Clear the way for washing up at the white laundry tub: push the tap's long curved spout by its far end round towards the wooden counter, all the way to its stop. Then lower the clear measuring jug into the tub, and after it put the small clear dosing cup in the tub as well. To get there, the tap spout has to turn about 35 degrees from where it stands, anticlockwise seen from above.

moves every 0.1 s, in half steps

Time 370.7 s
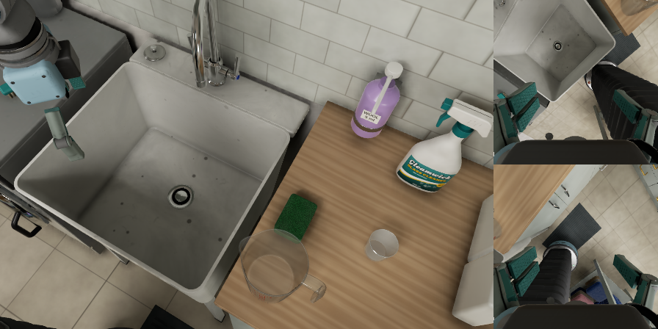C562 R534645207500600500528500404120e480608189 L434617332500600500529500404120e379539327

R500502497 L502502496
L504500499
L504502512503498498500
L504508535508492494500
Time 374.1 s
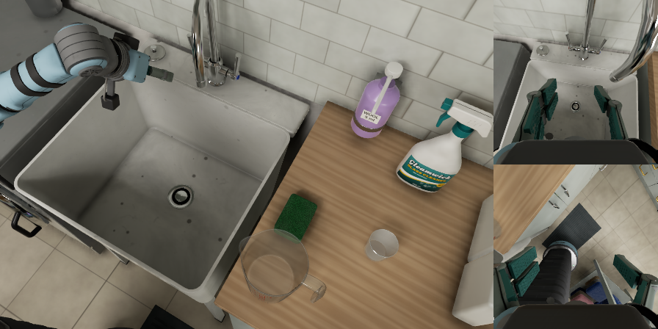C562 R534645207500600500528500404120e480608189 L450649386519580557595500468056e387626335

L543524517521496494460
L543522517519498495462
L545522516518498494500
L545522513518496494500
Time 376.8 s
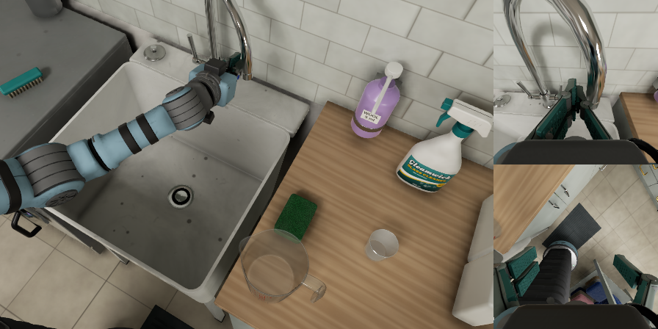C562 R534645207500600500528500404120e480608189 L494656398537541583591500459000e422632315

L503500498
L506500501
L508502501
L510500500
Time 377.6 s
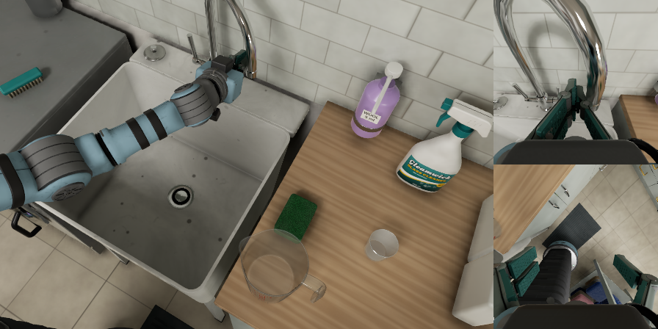C562 R534645207500600500528500404120e480608189 L497656400537541583591500459000e427627315

L509498498
L510498500
L500500493
hold
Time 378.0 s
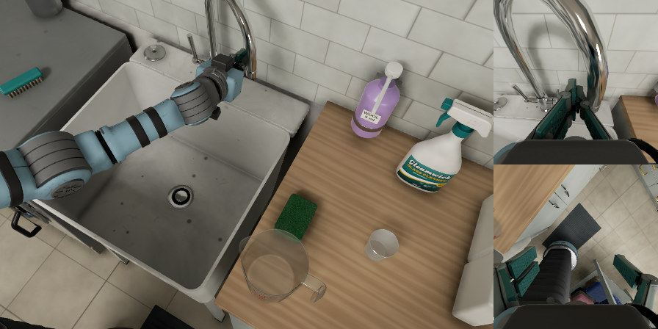C562 R533645207500600500528500404120e480608189 L497656400537541583591500459000e428625315

hold
hold
hold
hold
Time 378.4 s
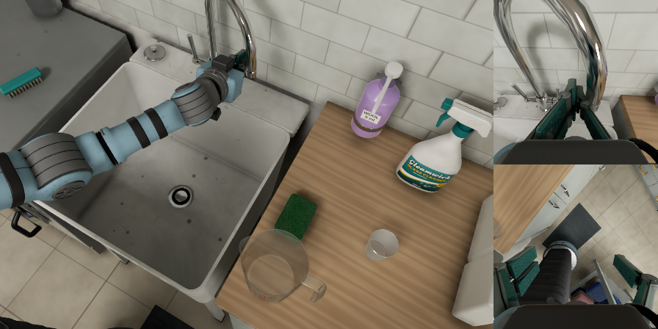C562 R533645207500600500528500404120e480608189 L497656400537541583591500459000e428626315

L495494486
L487490480
L477482470
L466480463500502500500
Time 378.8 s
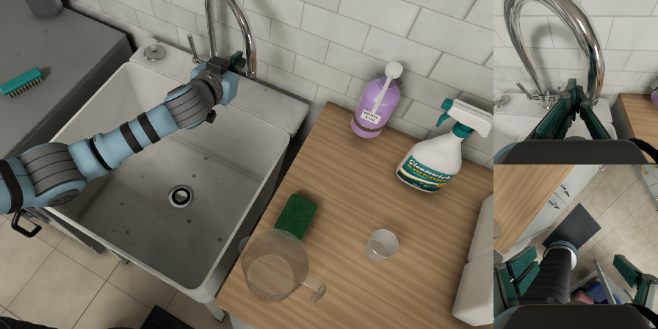C562 R534646207500600500528500404120e480608189 L494654396538541583591500459000e423632314

L463482455497506502500
L465488451491512505500
L482500453486518508500
R502502499 L502510453481526512540
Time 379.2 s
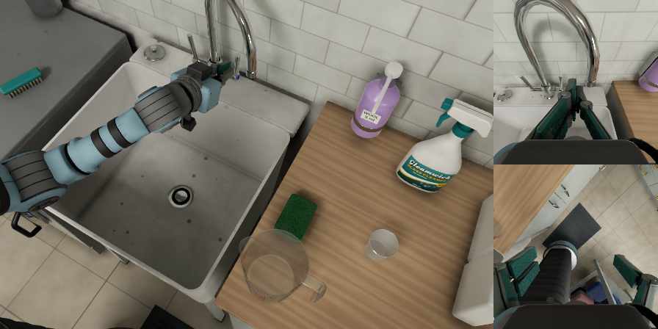C562 R533645207500600500528500404120e480608189 L488652387544549575586500450000e412639316

L518512441480530513540
L530508424483532513540
L537504411484534512540
L540502401484534512537
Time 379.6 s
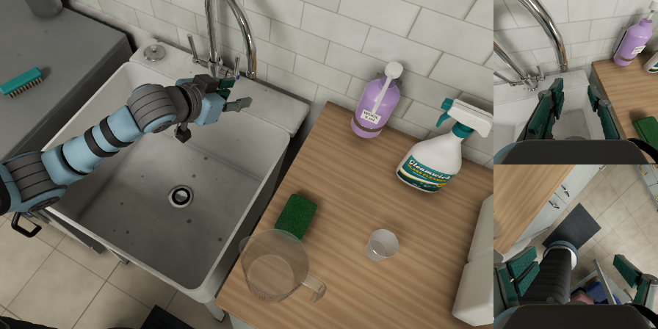C562 R534645207500600500528500404120e480608189 L494653372554561557573500432053e411640315

L539500397485534514500
L541500396485536514500
L540502398487536515500
L538504402487534515500
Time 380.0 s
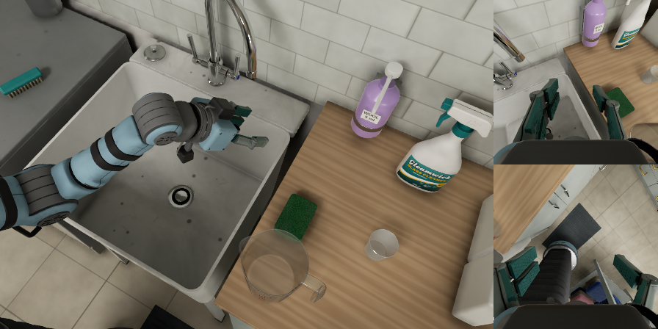C562 R534645206500600500528500404120e480608189 L502653351559572538555499416060e418640310

L535506405487534515500
L530508411489536516500
L524506416489536516500
L521504419491534517500
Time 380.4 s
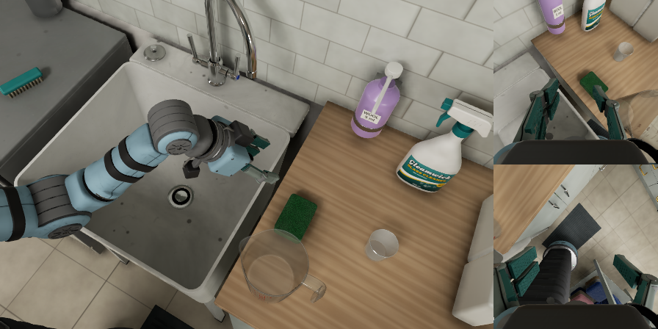C562 R534645207500600500528500404120e480608189 L508654333557580518533497406060e426638304

L519500417492536516500
L518494418494536515500
L517486417495534516500
L515484421496532518500
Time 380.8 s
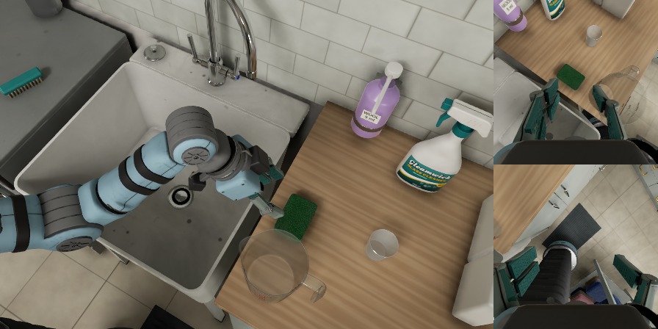C562 R534645207500600500528500404120e480608189 L511652317550587502510497401060e434633297

L512488427497530515500
L510500437497526512500
L509516453499518508500
L508526471499512506500
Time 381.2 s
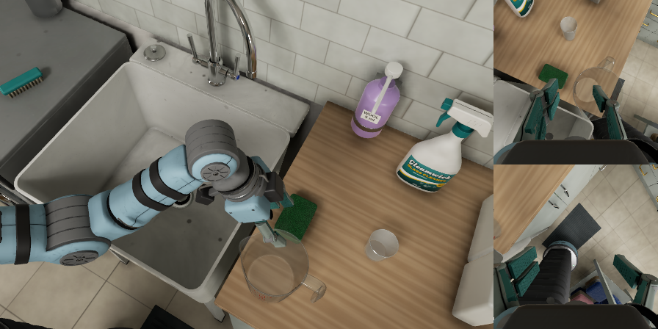C562 R534645206500600500528500404120e480608189 L513653305542591493494496400060e439629292

L505520486
hold
hold
L500502497
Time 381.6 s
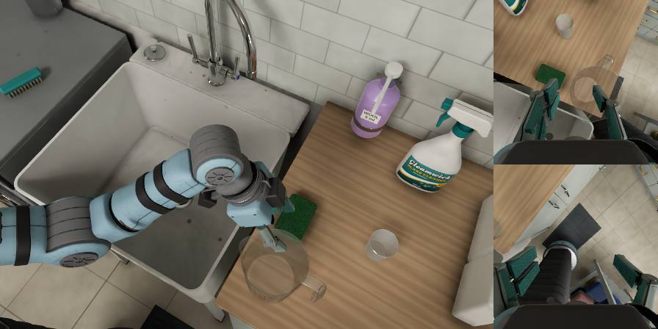C562 R534645207500600500528500404120e480608189 L514654305541591492492495400060e440629291

hold
hold
L503504498
hold
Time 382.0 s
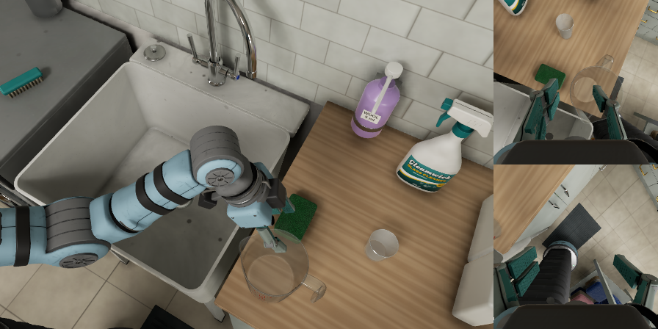C562 R534645207500600500528500404120e480608189 L514654304541591492492495400060e440629291

hold
hold
L501512502500508500500
L504524505500516500500
L505538504501520502500
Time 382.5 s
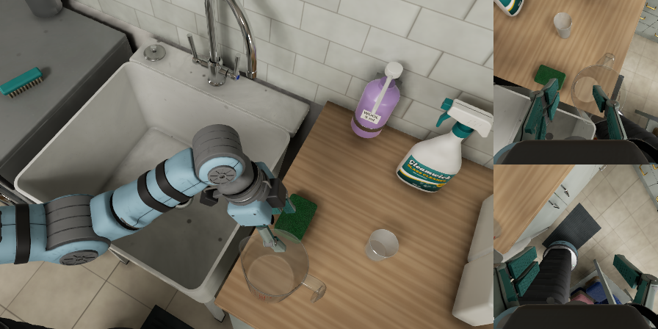C562 R534645207500600500528500404120e480608189 L514657305541591490486495401060e439629292

L507548502501518502500
L506554501500514500500
L506554498500508500500
L505546496502504499500
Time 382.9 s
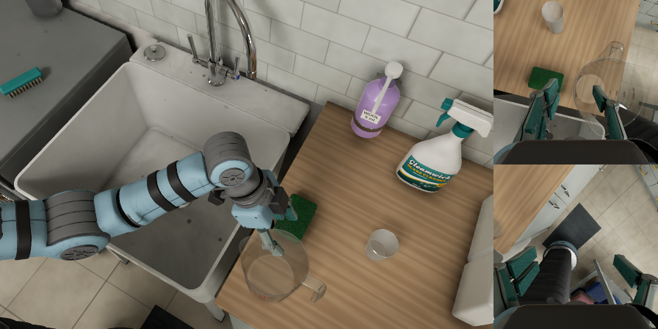C562 R534645207500600500528500404120e480608189 L515667306538591486476495403060e439629293

L504536495
L502520496
hold
L500502497
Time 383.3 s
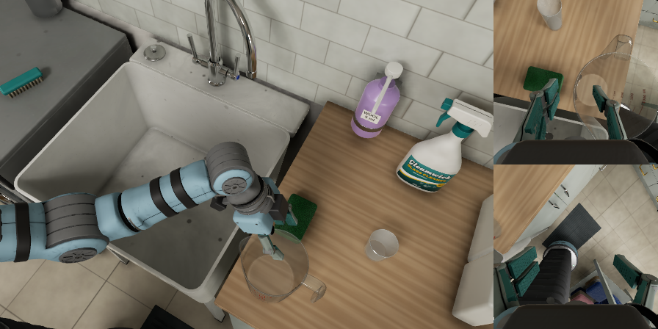C562 R534645207500600500528500404120e480608189 L516672306539591486475495403060e438630293

L500502497500500500460
L500502497500500500460
L502502499500500500460
L500502497501500502460
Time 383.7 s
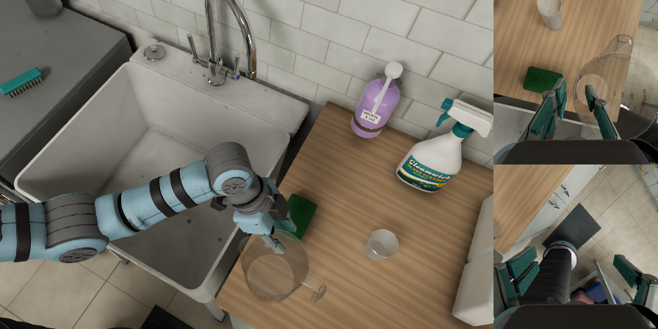C562 R534645207500600500528500404120e480608189 L516672306539591486475495403023e438631293

L500502497501500502467
L500502497500500500500
hold
hold
hold
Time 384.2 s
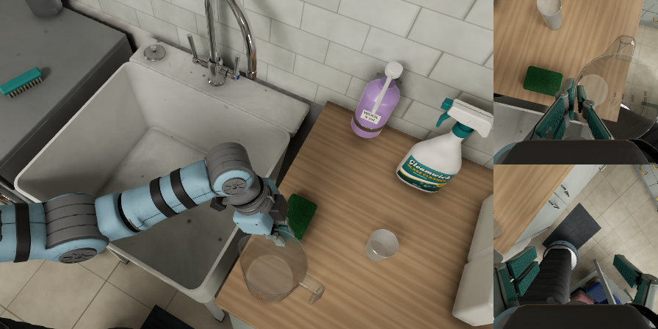C562 R534645207500600500528500404120e480608189 L516672306539591486475496403004e438630293

hold
L494476502500502500500
L486452511500506500500
L463448531498514501500
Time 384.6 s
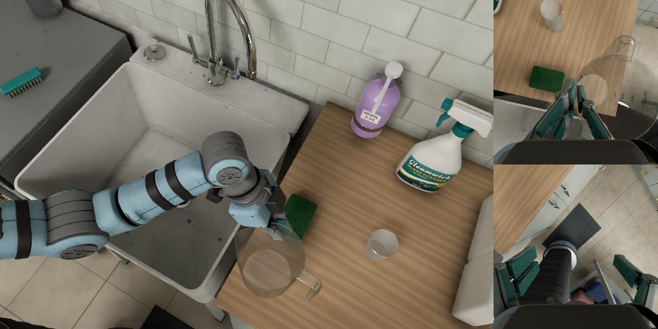C562 R534646207500600500528500404120e480608189 L513666307538591485472496404004e438630294

L441462551497520500500
L427474566499518498500
L425488573500512500500
L424496576498508501500
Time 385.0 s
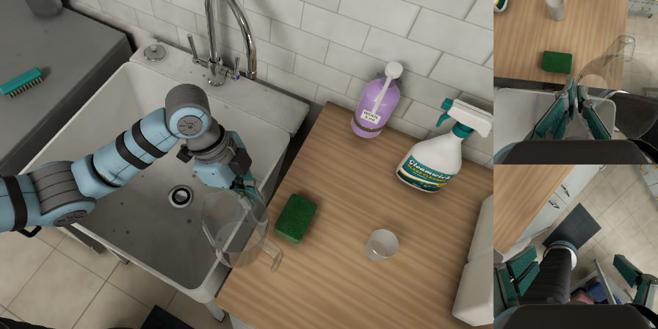C562 R534645207500600500528500404120e480608189 L498661322538591480462496408004e428633307

L426504572
L427518566
L427534559501502502500
L426548554
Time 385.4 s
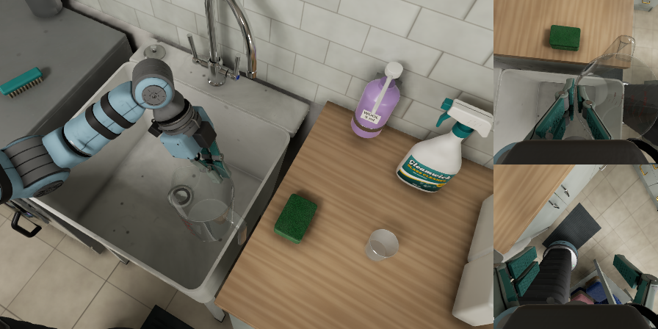C562 R534645207500600500528500404120e480608189 L483666336537590479461495408004e414634319

L427558549
L432568542501500504500
L437576536
L440584531
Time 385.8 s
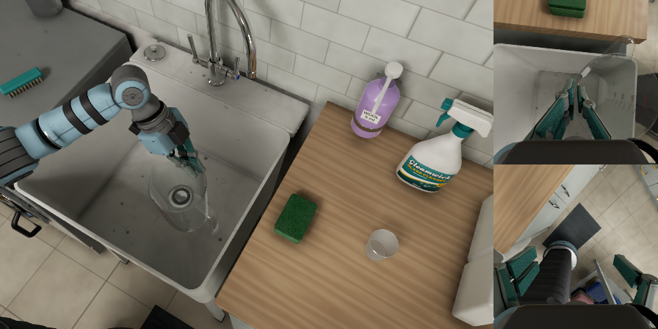C562 R534645207500600500528500404120e480608189 L469681346536591479460495408004e398636325

L444584523
L448586517
L450586513
L455580510
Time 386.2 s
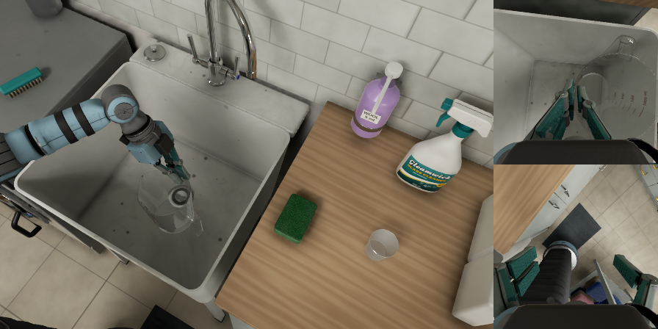C562 R534645207500600500528500404120e480608189 L458699350536591479460494408004e390639325

L460572508
L466560506502502503500
L472550504
L480538500501500502500
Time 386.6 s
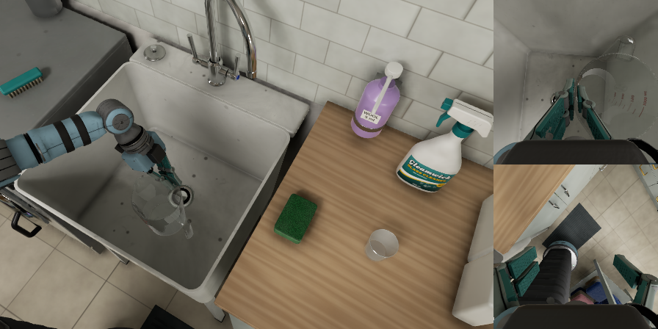C562 R534645207500600500528500404120e480608189 L451712352535591479459495409004e389641323

L485530497
L489514496
L496502495
hold
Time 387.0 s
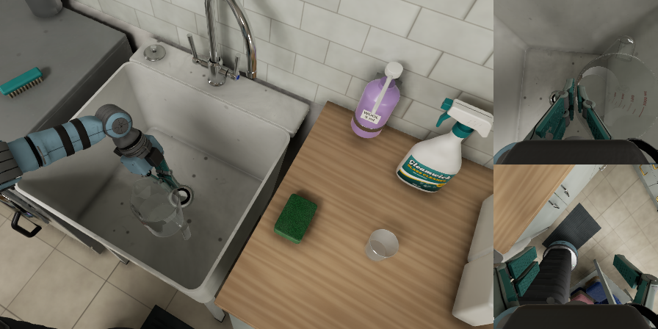C562 R534645207500600500528500404120e480608189 L450715353535591480460495409004e389642322

hold
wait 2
L499496496
L498494497
hold
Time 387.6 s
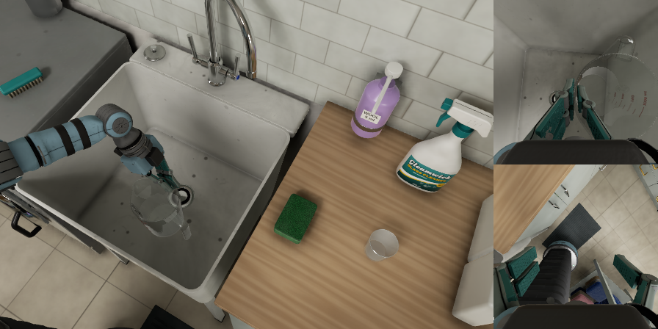C562 R534645207500600500528500404120e480608189 L450715353535591480460495409004e389641322

hold
hold
R500506497 L498500494
R500514497e497510515 L498508494e511504504
R500526497e497522515 L499520496e511518504
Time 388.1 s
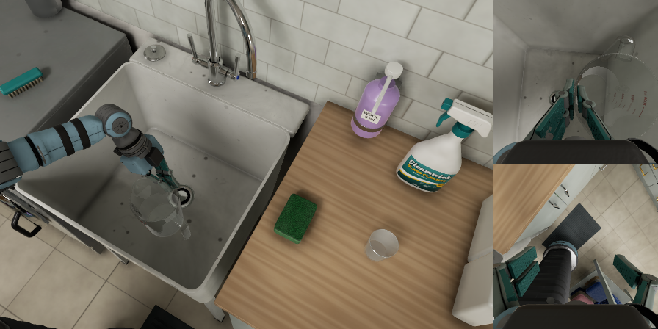C562 R534646207500600500528500404120e479609189 L450716353535591480460495409004e390642322

R500538497e497534515 L501534494e509532505
R502548499e497542515 L501544494e514538505
R502554499e495544514 L499548496e518538504
R502554499e495546514 L499548496e518536504
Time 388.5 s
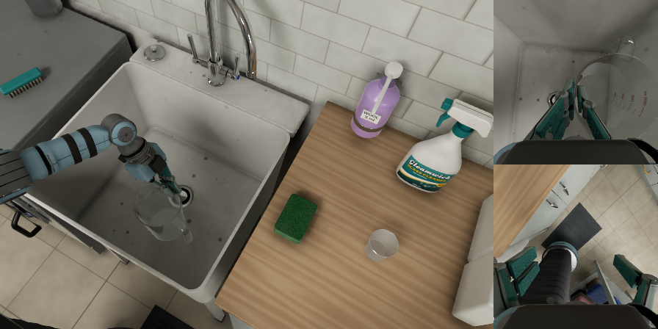C562 R534656207500600500528500404120e479618189 L450725353535591480460495409004e391650322

R502546496e497542512 L498542494e511536504
R502540496e497538512 L498536494e506536505
R500542497e498540514 L498536494e508536507
R500544497e497540515 L499538496e509536505
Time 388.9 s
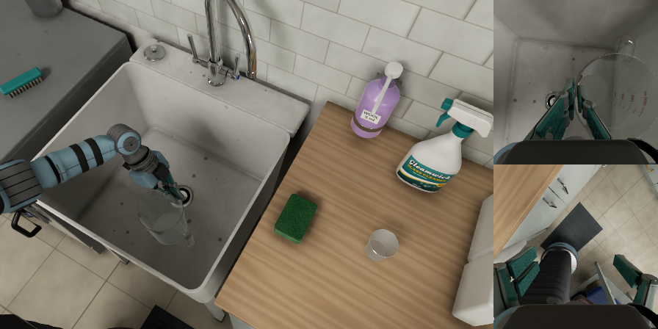C562 R534665207500600500528500404120e479627189 L450735353535591480460495409004e391660322

R500544497e497542512 L499538496e509536505
R502544499e497540512 L499538496e509536505
R502546499e497540512 L498542494e511536504
R500544497e497540512 L498540494e511536504
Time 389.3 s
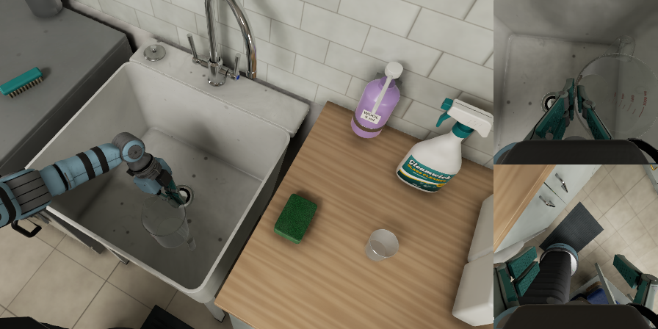C562 R534674207500600500528500404120e479636189 L450744353535591480460495409004e391669322

R500544497e497540512 L498538494e509536505
R500544497e497540512 L499536496e509534505
R500542497e497538512 L499536496e509534505
R500540497e497538512 L499536496e506536505
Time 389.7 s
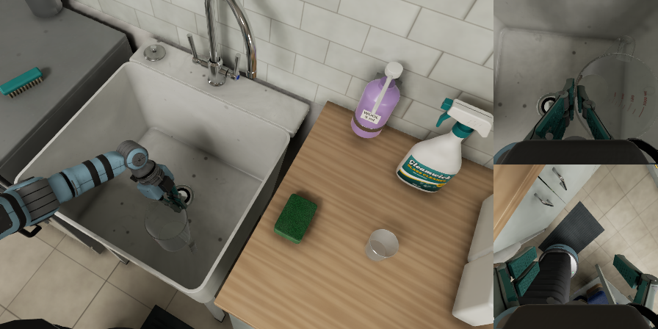C562 R534683207500600500528500404120e479645189 L450753353535591480460495409004e391677322

R502530499e500532513 L499526496e499536508
R502518499 L498514494e502520506
R500508497 Le508502504
hold
